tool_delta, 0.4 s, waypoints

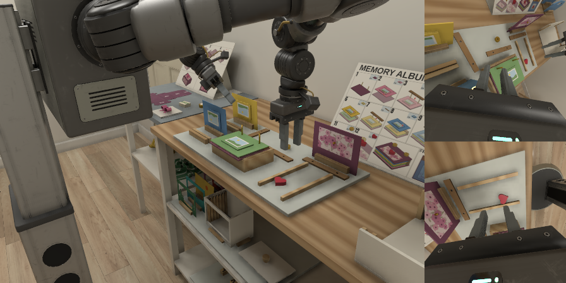R 187 379 805, 0 100 0, -84 0 -54, 36. L 46 343 1096, 60 71 -36, -10 -38 -92, 24. Base. Camera 512, -2 41 91, 100 5 0

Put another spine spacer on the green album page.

R470473513500500503500 L545434476508451550500 B500500500
